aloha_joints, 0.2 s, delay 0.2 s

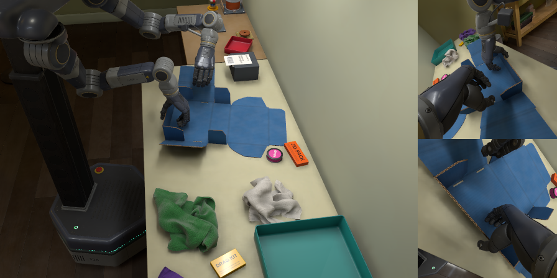R joints 103 -37 -108 96 -32 -94 -17, 393 -35 30, -41 -12 -90, 87 25 -43, 51, tips 15 13 125, 21 79 125, 4 80 125, -13 80 121, -28 82 109. L joints 34 49 -53 72 82 -96 -59, 473 116 107, -20 -9 -98, -4 100 -8, 24, tips 15 -28 123, 21 -66 125, 4 -69 125, -12 -69 122, -27 -72 109. Torso joints 616. Base. Camera 652 -1177 1034, -7 72 -69, 99 10 0
[0.589, 0.862, -0.924, 1.252, 1.424, -1.673, -1.037, 0.25, 0.015, -0.028, 0.123, 0.021, -0.066, 0.125, 0.004, -0.069, 0.125, -0.012, -0.069, 0.122, -0.027, -0.072, 0.109, 1.789, -0.639, -1.882, 1.668, -0.565, -1.640, -0.295, 0.54, 0.015, 0.013, 0.125, 0.021, 0.079, 0.125, 0.004, 0.080, 0.125, -0.013, 0.080, 0.121, -0.028, 0.082, 0.109, 0.616, 0.000, 0.000, 0.000]

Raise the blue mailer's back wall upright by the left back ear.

[0.593, 0.860, -0.914, 1.243, 1.307, -1.407, -1.317, 0.29, 0.015, -0.026, 0.125, 0.021, -0.068, 0.125, 0.004, -0.068, 0.126, -0.012, -0.069, 0.122, -0.027, -0.071, 0.109, 1.798, -0.652, -1.858, 1.628, -0.582, -1.628, -0.306, 0.66, 0.014, 0.016, 0.124, 0.022, 0.102, 0.124, 0.005, 0.084, 0.127, -0.013, 0.080, 0.121, -0.027, 0.082, 0.109, 0.614, 0.000, 0.000, 0.000]
